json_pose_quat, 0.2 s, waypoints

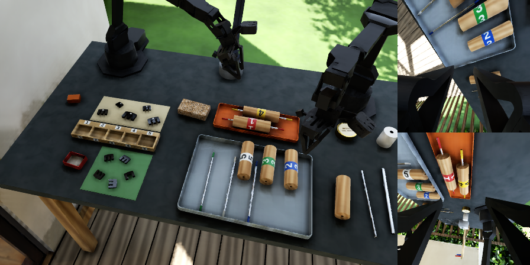R 210 60 182, 13 56 -82, -99 -1 -17, 66. L 494 292 197, 25 0 -97, -86 45 -22, 30. Camera 1032 135 833, -62 -16 -77, -26 96 1
{"right": {"position": [0.210, 0.060, 0.182], "rotation": [0.262, -0.695, 0.652, 0.151], "gripper": 0.066}, "left": {"position": [0.494, 0.292, 0.197], "rotation": [0.109, -0.520, 0.845, -0.065], "gripper": 0.030}}

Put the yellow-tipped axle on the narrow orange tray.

{"done": true}
